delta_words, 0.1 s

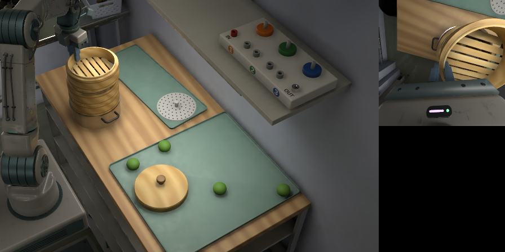R -379 1203 1428, 0 100 0, 82 0 -58, 11. Base. Camera 1442, 1 74 68, 100 -2 0

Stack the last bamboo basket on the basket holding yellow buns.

R left 9 down 12 away 7 tipaway 0 close 11 B500500500
